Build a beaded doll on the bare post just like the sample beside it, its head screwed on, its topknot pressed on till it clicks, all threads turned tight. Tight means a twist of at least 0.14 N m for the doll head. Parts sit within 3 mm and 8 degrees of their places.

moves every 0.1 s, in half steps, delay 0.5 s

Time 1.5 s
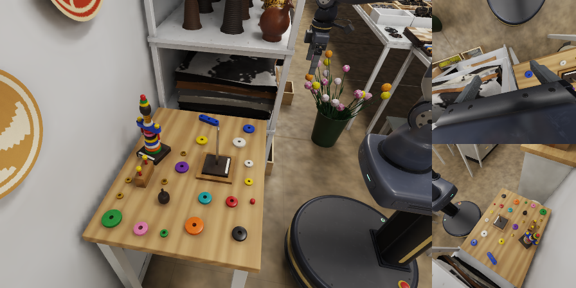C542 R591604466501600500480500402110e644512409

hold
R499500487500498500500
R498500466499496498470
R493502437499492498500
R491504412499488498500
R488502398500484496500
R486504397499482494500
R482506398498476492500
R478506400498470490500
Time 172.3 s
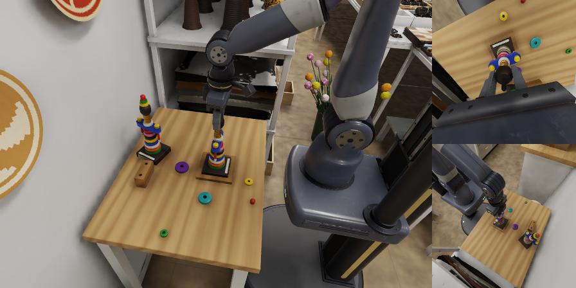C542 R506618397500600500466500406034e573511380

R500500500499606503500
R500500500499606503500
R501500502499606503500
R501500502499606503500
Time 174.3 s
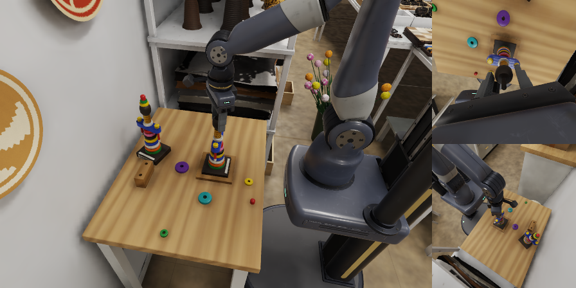C542 R506619397500600500450500587047e573511380

R502500499502388499500
R503500501502390499500
R501498502500390500500
R500500500500390500500
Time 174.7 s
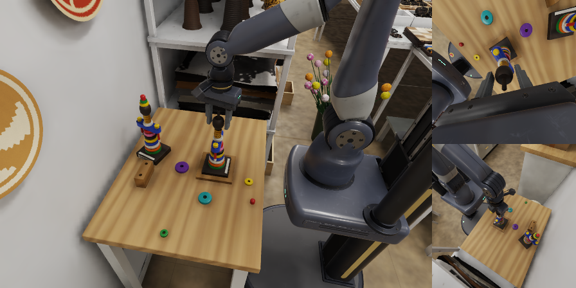C542 R506619397500600501402499522047e573511380

R500500500500390500500
R503500501500390500500
R501498502502390499500
R500498500503390501500
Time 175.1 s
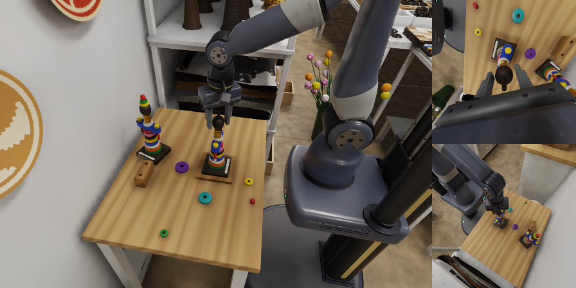C542 R506619397500600501413500451047e573511380

R500500500500390500500
R503500501500390500500
R501500502500390500500
R500500500500390500500
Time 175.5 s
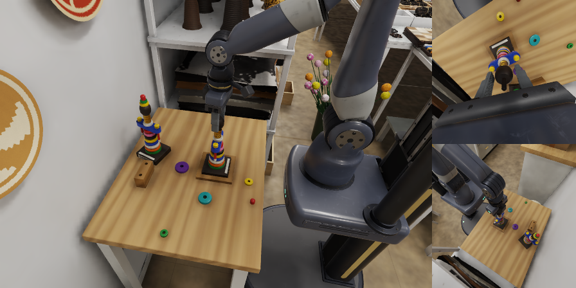C542 R506619397500600499478499402047e573511380

R500500500503388501500
R501498502503390501500
R503498501500390500500
R501500502500390500500
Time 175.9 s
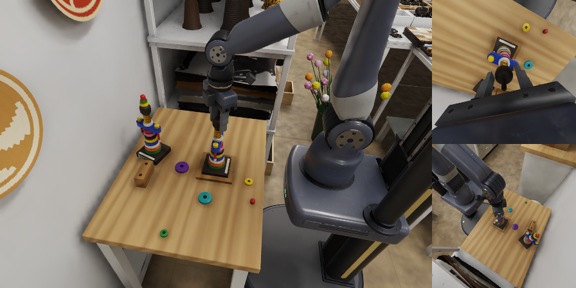C542 R506619397500600499566500425047e573511381

R500500500500390500500
R500500500500394500500
R500500500501412502500
R501498502501438502500
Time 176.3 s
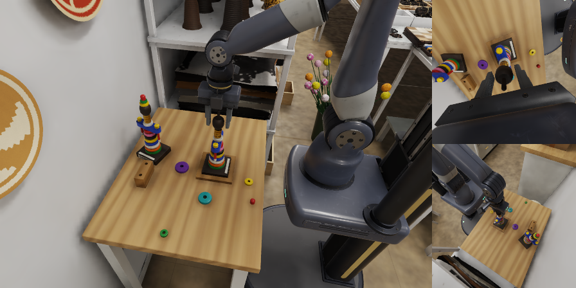C542 R506619397500600500600500499047e572511381

R503498501500466500500
hold
hold
R500500500500502500477
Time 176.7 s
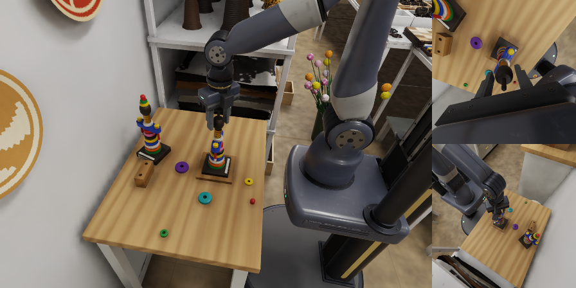C542 R506619397501600500570500571047e572511381

hold
hold
hold
hold
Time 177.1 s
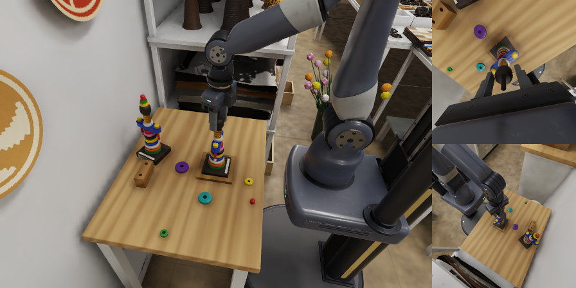C542 R506619397500600500553500585047e572511381

hold
R501500502500546500500
R501500502500592500500
R501500502500606500500
